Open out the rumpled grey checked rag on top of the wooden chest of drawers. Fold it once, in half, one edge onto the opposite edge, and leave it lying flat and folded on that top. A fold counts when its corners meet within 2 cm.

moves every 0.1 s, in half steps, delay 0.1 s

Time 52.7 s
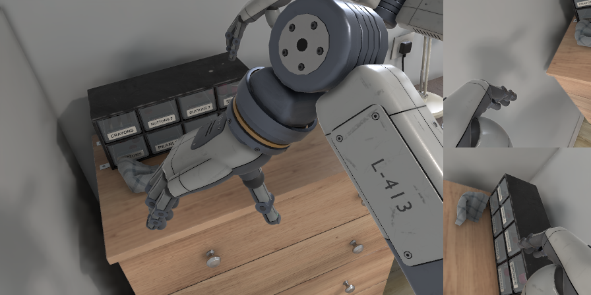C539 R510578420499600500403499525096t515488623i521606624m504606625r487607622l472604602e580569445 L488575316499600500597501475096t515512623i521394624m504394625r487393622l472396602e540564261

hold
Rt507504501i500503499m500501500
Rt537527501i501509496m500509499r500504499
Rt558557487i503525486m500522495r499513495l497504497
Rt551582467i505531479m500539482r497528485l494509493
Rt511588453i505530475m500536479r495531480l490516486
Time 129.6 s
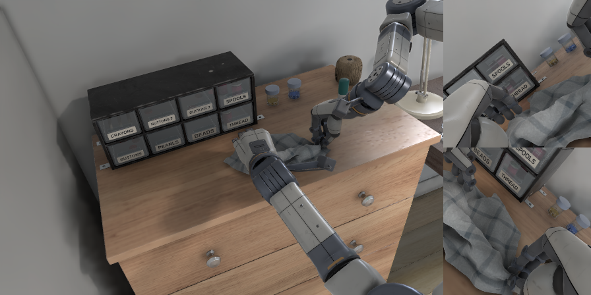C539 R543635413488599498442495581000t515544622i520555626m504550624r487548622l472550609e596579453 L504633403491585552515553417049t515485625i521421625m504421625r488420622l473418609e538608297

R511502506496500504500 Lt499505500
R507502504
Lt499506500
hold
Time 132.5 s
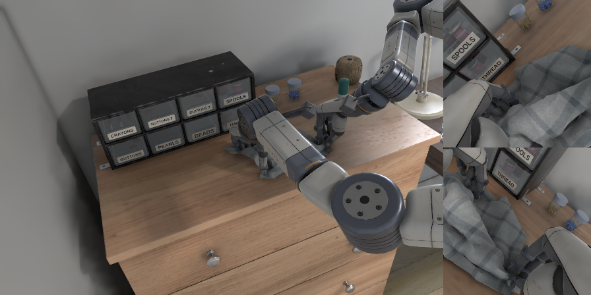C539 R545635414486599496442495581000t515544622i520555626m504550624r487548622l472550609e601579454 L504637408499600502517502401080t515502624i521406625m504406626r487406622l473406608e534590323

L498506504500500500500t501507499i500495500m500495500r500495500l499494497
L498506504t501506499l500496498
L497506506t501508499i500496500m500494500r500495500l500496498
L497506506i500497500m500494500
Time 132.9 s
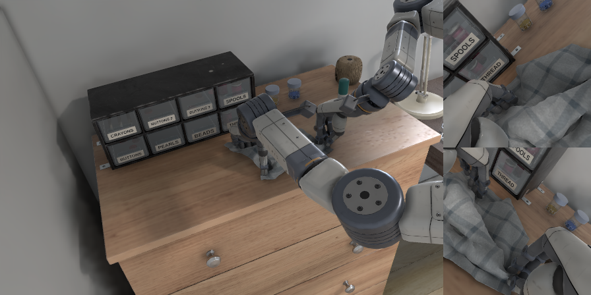C539 R545635414486599496442495581000t515544622i520555626m504550624r487548622l472550609e601579454 L503637409499600501516502401092t515509624i521401625m504402625r487401622l473403606e535590325

L498506504t500505498i500496500m500491500r500495500l499495497
L498506504
L498504504m500494500
Lt500499500
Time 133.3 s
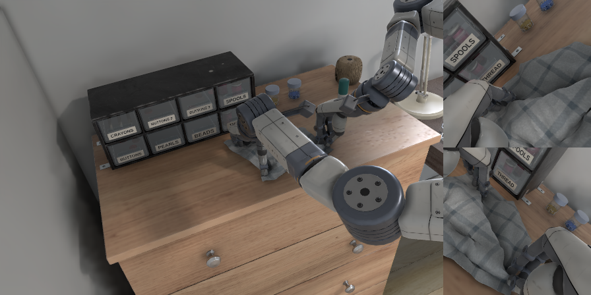C539 R545635414486599496442495581000t515544622i520555626m504550624r487548622l472550609e601579454 L503638410499600502516502401096t516515622i521398625m504394625r487395622l472400605e535590326

L500504500503500500500t500498500
L500500497510500502500t500496501m499500500
L499498496518500502500t500494502m500501500
L500498494525500504500t500492503m500503500
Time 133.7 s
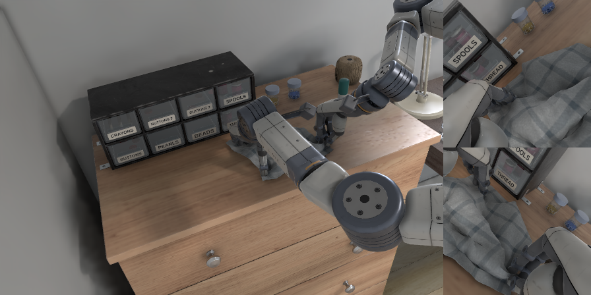C539 R545635414486599496442495581000t515544622i520555626m504550624r487548622l472550609e601579454 L503637410499600507516507402096t515515621i521398626m504392625r487395622l472400605e535591324

L500498494527500505500t500489503m500503500
L500504494523500503500t500490502
L499508496518500502500t500491502
Lm500501500
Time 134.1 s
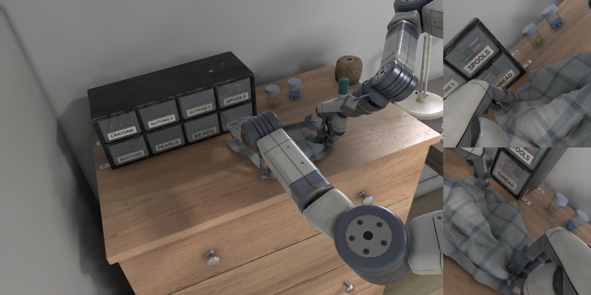C539 R545635414486599496442495581000t515544622i520555626m504550624r487548622l472550609e601579454 L503635410496597522516523404096t515511623i521398626m504395625r487395622l472400605e534596316

Lt500496501
R499500501
hold
L500514500
L500512500
L499510499
hold
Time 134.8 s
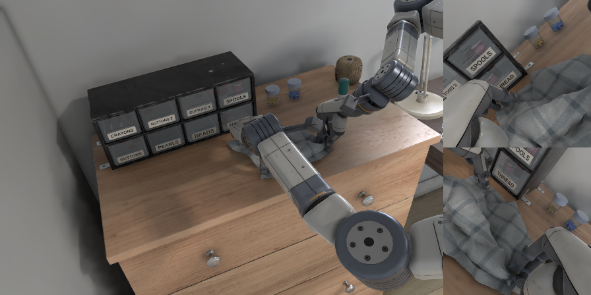C539 R545635414486599496442495581000t515544622i520555626m504550624r487548622l472550609e601579454 L503634410496597524516524404096t515510623i521398626m504396625r487395622l472400605e534597314

L500508500
hold
hold
L500506500
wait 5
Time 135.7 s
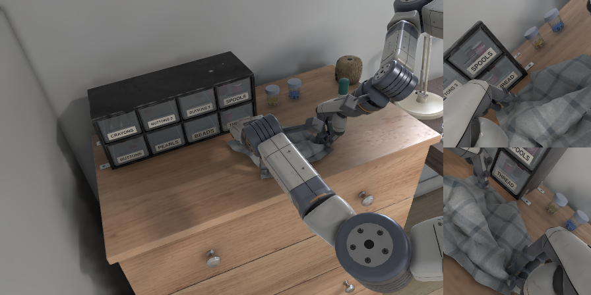C539 R545635414486599496442495581000t515544622i520555626m504550624r487548622l472550609e601579454 L503634409496597525516525404096t515508623i521398625m504396625r487395622l472399604e534597313

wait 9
Lt501498500
hold
hold
hold
hold
hold
Lt501498501l500498499
hold
hold
L500506500t501498500
hold
hold
hold
Lt501498501
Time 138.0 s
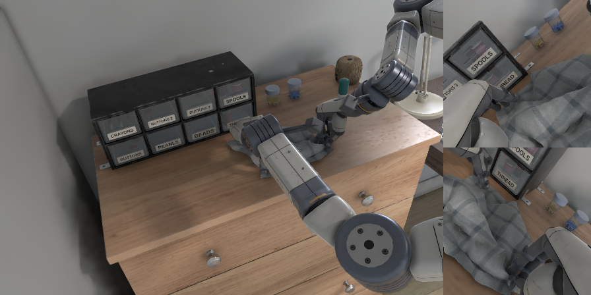C539 R545635414486599496442495581000t515544622i520555626m504550624r487548622l472550609e601579454 L503634409496597525516525404096t515508623i521398625m504396625r487395622l472397603e534597313

hold
hold
hold
Lt501499500
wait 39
L500506500503498500500t501496501i500501500m500503500r500503500l500502501
L497504497506494500500
L496502493508490500500t500496502i500501500m500505500r500503500l500503502
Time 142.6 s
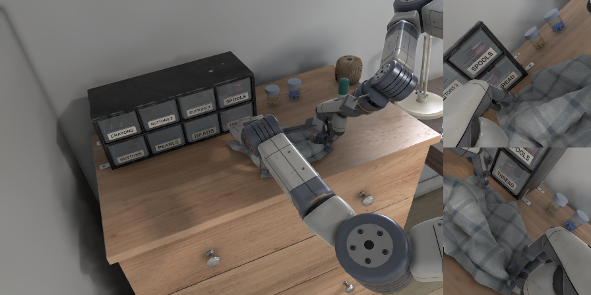C539 R545635414486599496442495581000t515544622i520555626m504550624r487548622l472550609e601579454 L503634409495597525516526405095t515508623i521399626m504396625r487396622l472398603e534598313

L496504490511486500500t500498502i500499499r500503500l500501501
L496506490510486502500t499497501m500505500r500504500l500502501
L496508490507486502500i500497498r500504500l500503501
L496508490507486502500t500499499i500501498m500505500r500504500
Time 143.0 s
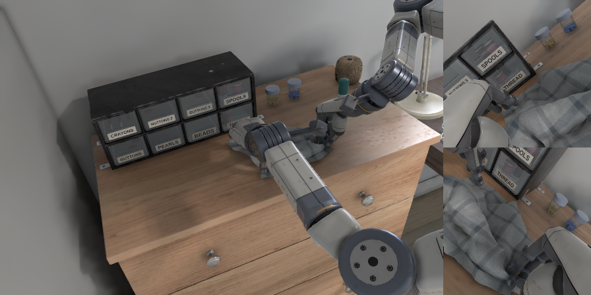C539 R545635414486599496442495581000t515544622i520555626m504550624r487548622l472550609e601579454 L502633408492595530524531408086t515504625i521405627m504401625r487400622l472401605e534600309

L496508490510484502500t500498499i500501498r500504500l500501500
L497508491510484502500t500501500i500493498m500501500l500502501
L499510490508486503500t500490501i500498500m500504500r500505500l500504502
L499510490507486502500t501483501i500505501m500507500r500505500l500505503
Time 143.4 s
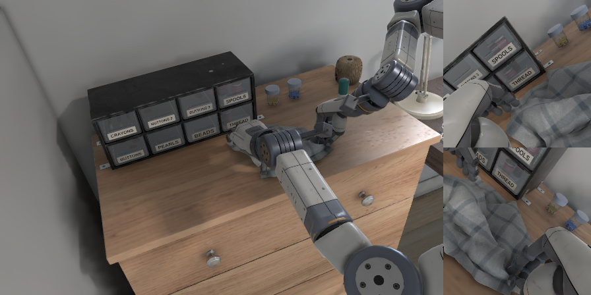C539 R545635414486599496442495581000t515544622i520555626m504550624r487548622l472550609e601579454 L502633406487593534533536413081t515501624i521404626m504406625r487405622l472403606e535603305

L499510490507486502500t501478500i500512502m500508500
L497508491508486503500t501483499i500509501m500506500
L499504493506486503500t501486497i500509499m500507499r500505500l501505501
L499500493503486503500t500509499i500493498m500503500r500503500
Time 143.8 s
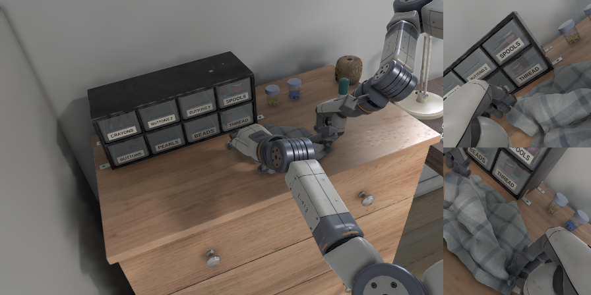C539 R545635415486599496442495581000t515544622i520555626m504550624r487548622l472550609e601579454 L502634405483592536540540418057t515483625i521410627m504413625r488410622l472408608e538608302

L500502494501486501500i500502498r500504500l500504500
L499506496499486499500t500498500i500496499m500501500r500504500l499501499
L497512500489492491500t499507500i500507499m500500501r500503500l500502500
L496514504479498487500t499509500i500504500l499497498
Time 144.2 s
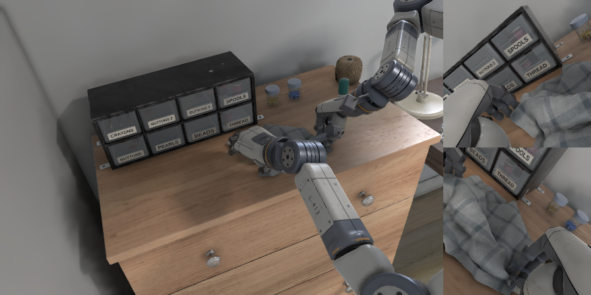C539 R545635415486599496442495581000t515544622i520555626m504550624r487548622l472550609e601579454 L501634403478591536549542424053t516483624i521413625m504417625r488415622l474417611e540612303

L494512508472500482500t499514500m500499500l499495498
L496514507469500482500t499514500
L497514506471500484500t499514501
L497514503474500484500t500512501l499496498
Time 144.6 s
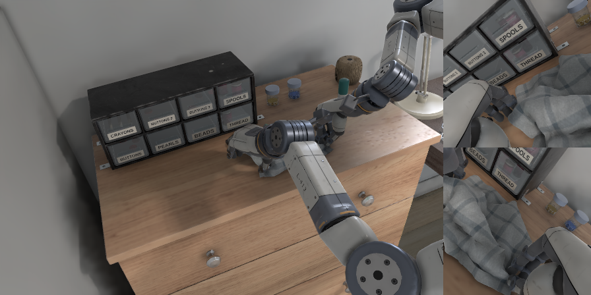C539 R545635415486599496442495581000t515544622i520555626m504550624r487548622l472550609e601579454 L500635404489598519554522419054t515486624i521417625m504417625r488416622l474418611e537605311

L497512503479502487500t500510500
L499510501486502491500t500509500i500498500m500498500r500498500l499494498
L499506501
L499504501t501506500i500496500m500496500r500496500
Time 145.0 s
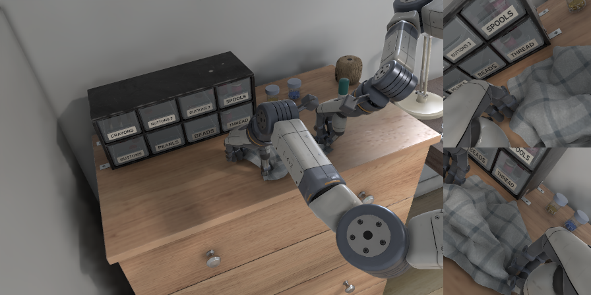C539 R545635415486599496442495581000t515544622i520555626m504550624r487548622l472550609e601579454 L500637404498600504555504417065t514497624i521416625m504416625r488416622l474417611e536599319

L497504503500500500500t501502499l499494498
L498504504t501505499i500501500m500501500r500501500l499497499
L498506504t500501500i500501500m500501500r500501500l500499500
L497504506t500498501i500497500m500497500r500497500l500496499
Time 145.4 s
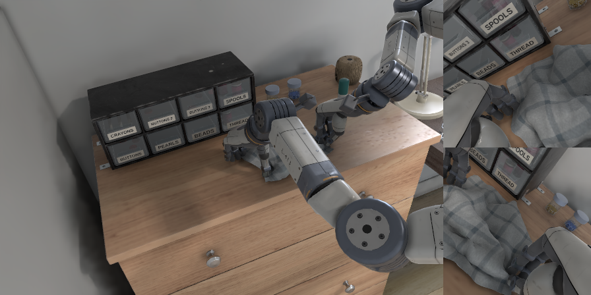C539 R545635415486599496442495581000t515544622i520555626m504550624r487548622l472550609e601579454 L500637405499600503555503417074t515502624i521413625m504413625r488413622l473415610e536598320

L496506504t501496501i500494500m500494500r500494500l500493498
L496506504t501497501i500492500m500492500r500492500l499492497
L496506504500500500500t501496501i500494500l499492497
L497506506t501495501
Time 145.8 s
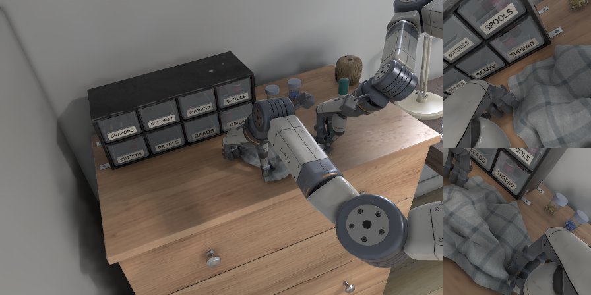C539 R545635414486599496442495581000t515544622i520555626m504550624r487548622l472550609e601579454 L499637406499600502555502417081t515505624i521409626m504408625r488408622l473409609e536597322

Lt501493501
L499504501t501493501
L499502499507500504500t501493501
L500500497515500510500t501493501
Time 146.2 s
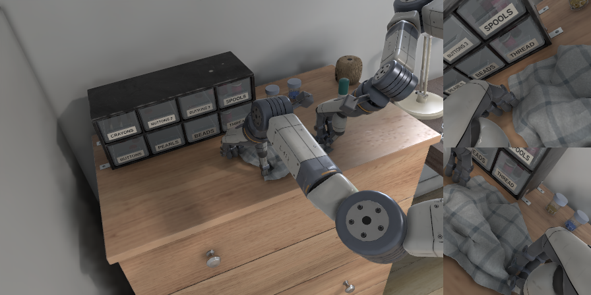C539 R545635414486599496442495581000t515544622i520555626m504550624r487548622l472550609e601579454 L499637406500600502555502417083t515504624i521405626m504406625r488405622l472404606e536597323

L503500494521500513500t501493501
L503500494522500515500i500502500m500502500r500502500l500502501
L504504493521502513500t500492501r500505500l500505502
L506506492519506512500t500495500i500502500m500504500r500502500l500503501
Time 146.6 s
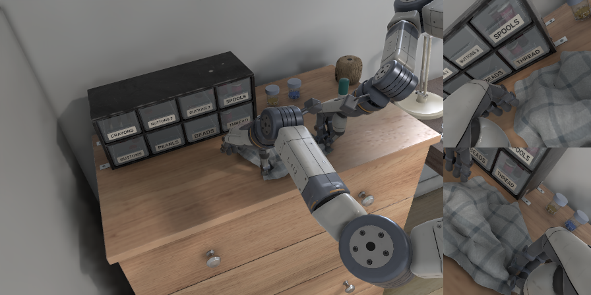C539 R545635414486599496442495581000t515544622i520555626m504550624r487548622l472550609e601579454 L499635406491599514555517418082t515502624i521406626m504406625r488405622l472404607e536602315

L506508492518506510500m500501500r500505500l500504502
L506510492518506510500t501488501i500505500m500503500l500503501
L505510490518508510500t500494500i500504500m500504500l500502501
L505510490518508510500t501494500i500504500m500505500r500504500l500503501
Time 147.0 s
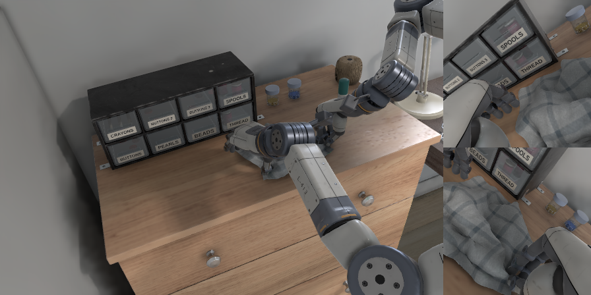C539 R545635414486599496442495581000t515544622i520555626m504550624r487548622l472550609e601579454 L501634405484595527549531419075t514499624i521408626m504409625r488411622l472409609e538607308

L503510492514506509500t500498500i500504500m500505500
L503510494507506504500t500497500i500502500m500501500r500504500l500505500
L503512497504508502500t500489500i500506500m500503500r500504500l500505500
L502512496501508501500t500496500i500504500m500505500r500505500
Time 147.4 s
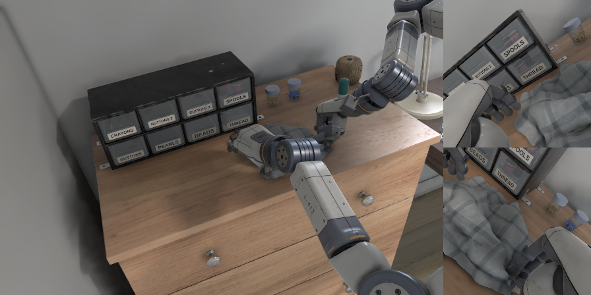C539 R545635414486599496442495581000t515544622i520555626m504550624r487548622l472550609e601579454 L502633403481591536543541420061t515490624i521414626m504414625r488415622l472413610e539610302

L503510494501506501500i500504500l500502500
L504506496501506501500t500501500i500505500m500505500r500504500l500504500
L503506494500508500500m500505500
L502508496500508500500t500500501i500505500m500505500r500505500l500504500
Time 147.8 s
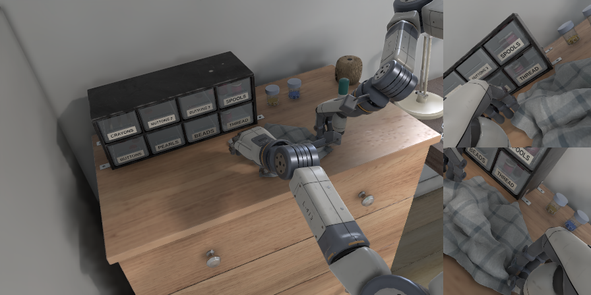C539 R545635415486599496442495581000t515544622i520555626m504550624r487548622l472550609e601579454 L503634403482591538539542418048t515482624i521419626m504419625r488420622l472418610e539609300

L502508496500506500500t500501501i500501500m500501500r500505500l500504500
L503510494500506500500t500492499i500506499m500502499r500505500l500505500
L502510496500508500500t501483496i500511498m500505499r500504500l500505500
L502508496500508500500t502479495i500514498m500507499r500503500
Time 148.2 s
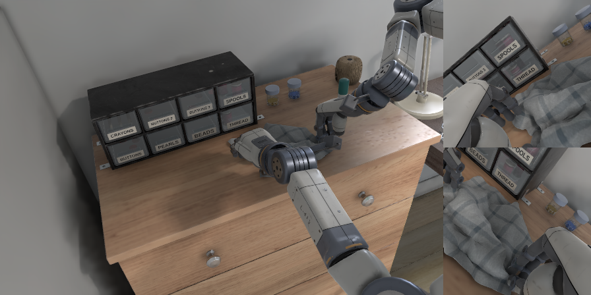C539 R545635414486599496442495581000t515544622i520555626m504550624r487548622l472550609e601579454 L503635402484591539535542416040t515477624i521423625m504423625r488426622l472424609e538608299

Lt501483495i500511498m500507499r500504500l500504500
Lt499514503i500495501m500500501r500499500l500499500
hold
hold
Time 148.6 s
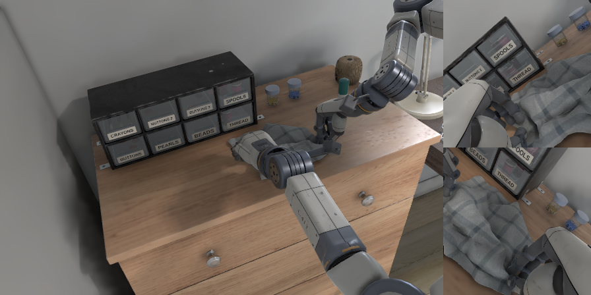C539 R545635415486599496442495581000t515544622i520555626m504550624r487548622l472550609e601579454 L503636401485591540532542415012t517460620i521436623m504430624r488429622l472428609e538608298

Lt499508502
Lt499506501
Lt499507501
Lt499507501
Lt499508501
R504500502
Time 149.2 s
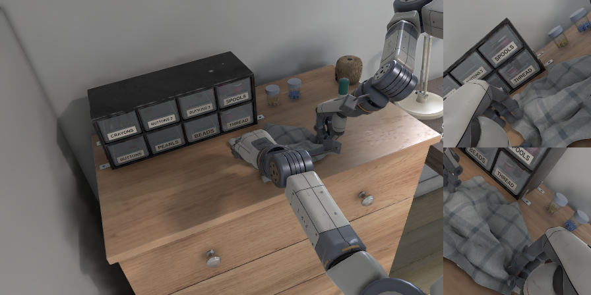C539 R545635415486599496442495581000t515544622i520555626m504550624r487548622l472550609e601579454 L503635402485590540532543415033t515475624i521427625m504427625r488427622l472425609e537607298

R507500504 Lt499508501
R507500504 Lt499508501
R504502504 Lt499509501
R503502503
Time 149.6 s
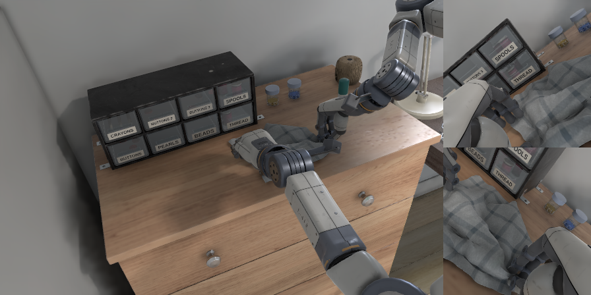C539 R546635415486599496442495581000t515544622i520555626m504550624r487548622l472550609e603579455 L503635402485590540532543415034t515477624i521427625m504427625r488427622l472425609e537607298

hold
Lt499509501
hold
hold
L500502497496502498500t500511501i500498500m500498500r500498500l500498500
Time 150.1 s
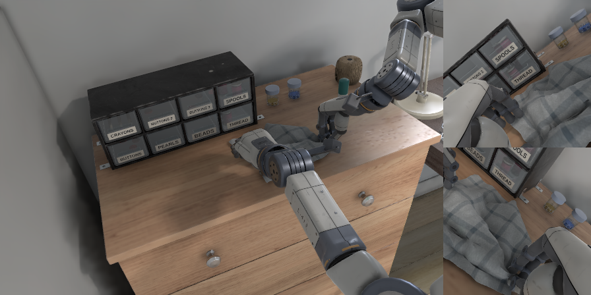C539 R547635416486599496442495581000t515544622i520555626m504550624r487548622l472550609e603579455 L503635402485590540532543415036t515478624i521427625m504427625r488427622l472425609e537607298

L500496497492504497500t500512501
L500486497485506495500
L503478497479508495500
L506480495476512495500t500498500
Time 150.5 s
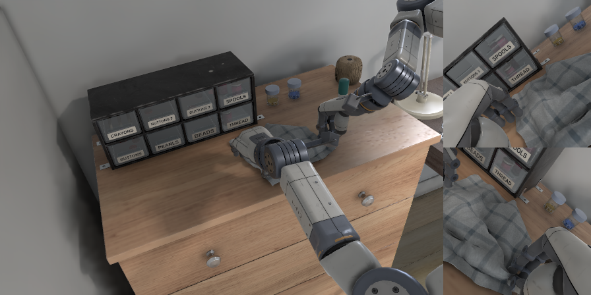C539 R547635416486599496442495581000t515544622i520555626m504550624r487548622l472550609e603579455 L503633401489594533530535411048t515489625i521426625m504426625r488425622l472424609e535604299

L509490489473516492500t500493499
L513496485473516492500t500492499
L516500479476516495500
L519502477477518497500t500497500
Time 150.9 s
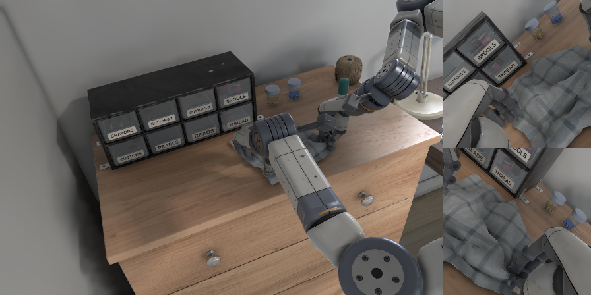C539 R547635416486599496442495581000t515544622i520555626m504550624r487548622l472550609e603579455 L506631398496599515521516404042t515483624i521426625m504425625r488425622l472424609e532596303

L519502474479518495500
L516502479483514497500
L509502486490508498500
L504502493496504498500
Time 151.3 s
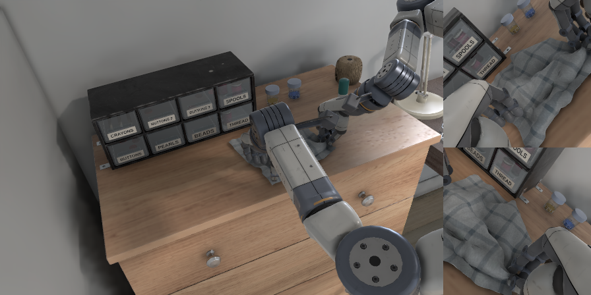C539 R547635416486599496442495581000t515544622i520555626m504550624r487548622l472550609e603579455 L510631392500600502510502401040t515481624i521426625m504425625r488425622l472424609e531592305

hold
hold
hold
L503500497500494500500
L507502496500488500500
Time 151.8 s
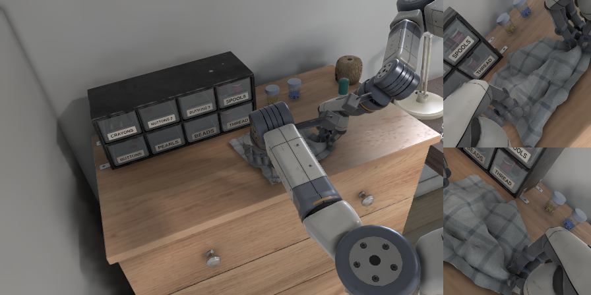C539 R547635416486599496442495581000t515544622i520555626m504550624r487548622l472550609e603579455 L510631392500600501509501400040t515481624i521426625m504425625r488425622l472424609e531592305

L509510495499486501500
L509516495499486501500
L507520496500490500500
L503520497
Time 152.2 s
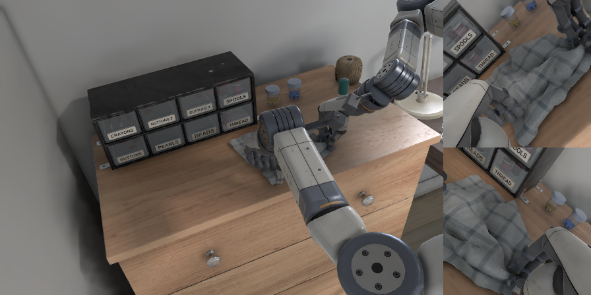C539 R547635416486599496442495581000t515544622i520555626m504550624r487548622l472550609e603579455 L512633391500600500519500402040t515481624i521426625m504425625r488425622l472424609e531593302

L500514500
L499508501
hold
hold
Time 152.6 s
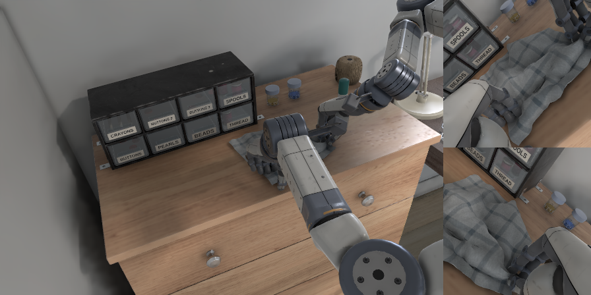C539 R547635416486599496442495581000t515544622i520555626m504550624r487548622l472550609e603579455 L512636390500600500520500402040t515481624i521426625m504425625r488425622l472424609e531595302

hold
L500502500
L500506500
L500508500
L500506500
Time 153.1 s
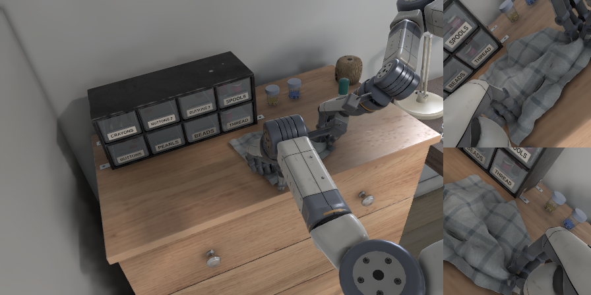C539 R547635416486599496442495581000t515544622i520555626m504550624r487548622l472550609e603579455 L512637390500600501520501402040t515481624i521426625m504426625r488425622l472424609e532595302

L500506500t500495500i500504500m500504500r500506500l500504500
hold
Lm500504500r500506500l500504500
L501508501t500494499i500504500m500504500r500506500l501505500
